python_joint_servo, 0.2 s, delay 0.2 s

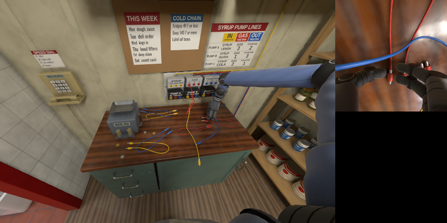R joints 103 52 -124 87 -62 17 -38, 803 -466 924, -2 16 -99, -96 28 7, 21, tips 0 -22 159, 15 21 160, -15 21 160. Torso joints 782. Base. Camera 141 -20 1606, 75 -10 -65, -13 -99 0
arm.servo_j([1.792, 0.915, -2.168, 1.521, -1.083, 0.288, -0.663])
arm.gripper.move(0.021)
arm.move_thumb(0.000, -0.022, 0.159)
arm.move_index(0.015, 0.021, 0.160)
arm.move_middle(-0.015, 0.021, 0.160)
torso.move(0.782)
base.move(0.000, 0.000, 0.000)

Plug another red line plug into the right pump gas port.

arm.servo_j([1.782, 0.903, -2.166, 1.521, -1.078, 0.287, -0.673])
arm.move_thumb(0.000, -0.023, 0.159)
